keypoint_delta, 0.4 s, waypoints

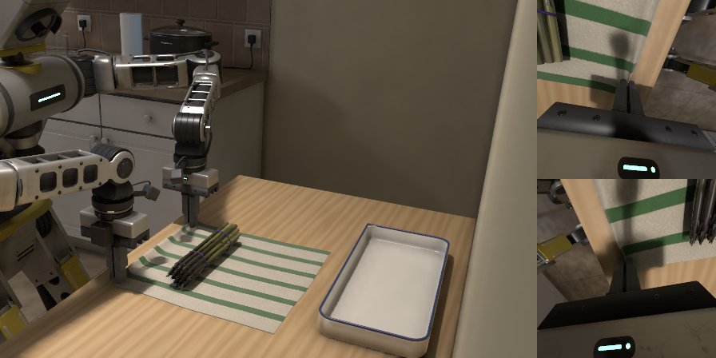R -248 528 886, 0 100 0, 92 0 -40, 2. L -148 528 1121, 0 100 0, -91 0 41, 2. Base. Camera 541, 1 35 94, 100 -4 0

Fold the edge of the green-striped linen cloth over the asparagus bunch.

R523474490503500498495500501 L524475489504500499496500503 B500500500
